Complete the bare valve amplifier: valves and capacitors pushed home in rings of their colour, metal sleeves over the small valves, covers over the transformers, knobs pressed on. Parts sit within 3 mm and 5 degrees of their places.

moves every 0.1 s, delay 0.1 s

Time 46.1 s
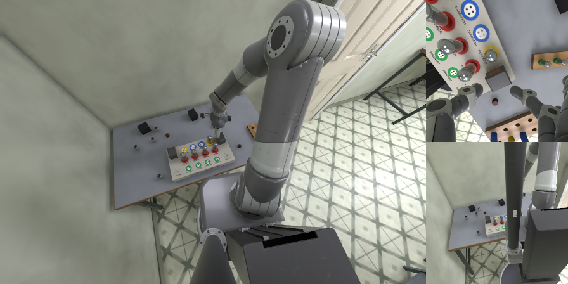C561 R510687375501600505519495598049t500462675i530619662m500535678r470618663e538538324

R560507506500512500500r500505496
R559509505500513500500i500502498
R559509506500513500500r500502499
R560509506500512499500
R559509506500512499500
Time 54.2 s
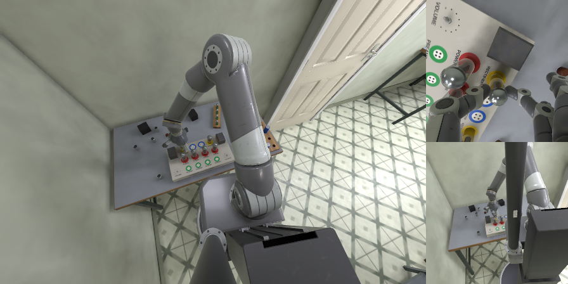C561 R448707358497600504434495575024t500477675i530596676m500524677r470596676e506557342

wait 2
Rt500528487i500499500m500456477r500499500
R500504500t500514495m500477492
R500502500t500499500i500501500m500499500r500501500
R500501500t500499500i500501500m500501500r500501500
R501499500t500498500m500502500
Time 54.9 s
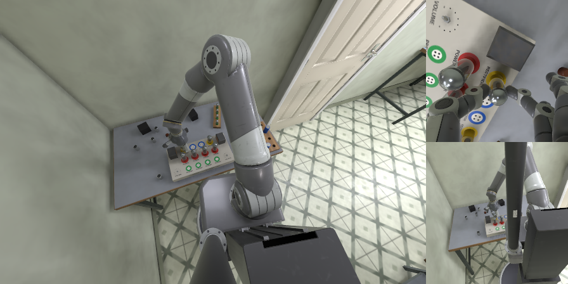C561 R449707358497600504434495575027t500475675i530596676m500525678r470596676e506558342

R501488500t500497500m500503500
R502474500t500490500i500509495m500508500r500509495
R508459500t500487500i500517490m500510500r500517490
R518453501t500490500i500517490m500507500r500517490
R537465502499499500500i500516489r500516489
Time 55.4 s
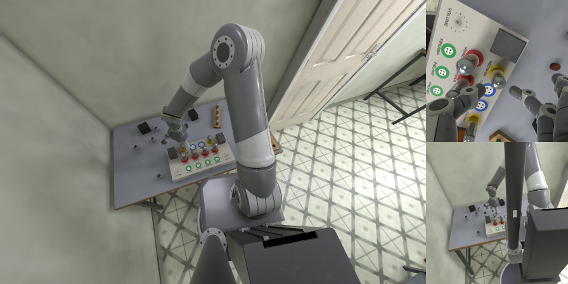C561 R450697358497600504434495575042t500467675i530603672m500532678r470603672e512551337

R555483503499498500500i500513490r500513490e542480483
R563496503i500510492r500511492e541486486
R563502503499499500500i500507494e537490488
R562505503499498499500e533493489
R563507503t500500501r500501499e532495489
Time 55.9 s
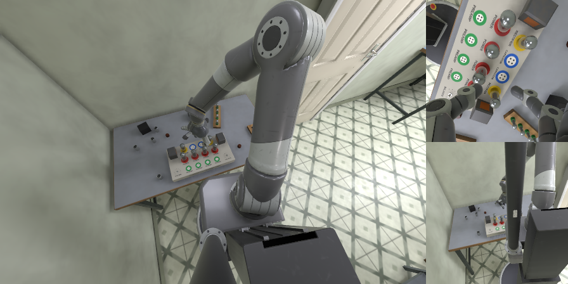C561 R482687359496600504432494573051t500462675i530623658m500536678r470624658e533540327

R563508502500499499500e532496489
R563507502500498500500e531497489
R563507503e531499489
R562507503500499499500e532502490
R562507503500499499500
